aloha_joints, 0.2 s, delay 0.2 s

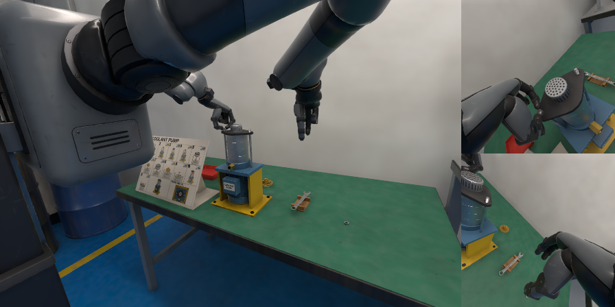R joints 83 97 -92 129 67 -42 48, 554 -257 320, 0 0 -100, 97 26 0, 62, tips 17 8 123, 27 86 125, 6 86 125, -13 41 66. L joints 108 65 -114 124 55 -47 88, 571 78 312, 1 0 -100, -98 19 0, 0, tips 17 -34 107, 25 -58 109, 6 -44 64, -13 -42 57. Torso joints 683. Base. Camera -95 -498 456, 74 61 -27, 62 -78 -8
[1.894, 1.137, -1.997, 2.164, 0.962, -0.825, 1.536, 0.00, 0.017, -0.034, 0.107, 0.025, -0.058, 0.109, 0.006, -0.044, 0.064, -0.013, -0.042, 0.057, 1.451, 1.692, -1.607, 2.253, 1.167, -0.736, 0.843, 0.64, 0.017, 0.008, 0.123, 0.027, 0.086, 0.125, 0.006, 0.086, 0.125, -0.013, 0.041, 0.066, 0.683, 0.000, 0.000, 0.000]

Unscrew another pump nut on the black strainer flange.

[1.917, 0.843, -1.892, 2.016, 1.295, -1.425, 2.313, 0.00, 0.019, -0.042, 0.104, 0.025, -0.051, 0.105, 0.006, -0.045, 0.064, -0.013, -0.042, 0.057, 1.450, 1.689, -1.608, 2.249, 1.168, -0.736, 0.842, 0.65, 0.017, 0.007, 0.123, 0.027, 0.086, 0.125, 0.006, 0.086, 0.125, -0.013, 0.040, 0.066, 0.683, 0.000, 0.000, 0.000]
